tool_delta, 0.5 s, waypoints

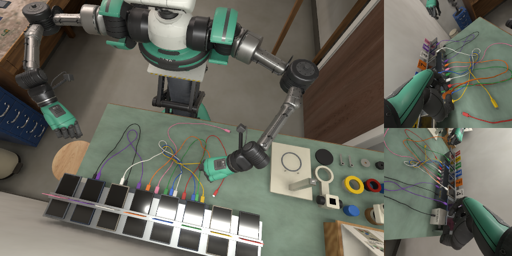R -456 675 287, -22 93 -30, 80 0 -60, 15, tips 17 26 106, 18 68 108, 6 43 74, -10 40 66, -22 39 60. L 70 727 158, -1 100 -7, 100 1 4, 2, tips 18 -34 106, 18 -58 108, 6 -45 63, -10 -42 56, -22 -42 51. Base. Camera 909, 0 91 42, 100 0 0

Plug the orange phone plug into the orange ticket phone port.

R500500500500499500501t501500500i500500500m500500500r500500499l501500500 L532314516500502527498t501489494i502510494m500500500r500500500l501500500 B500500500
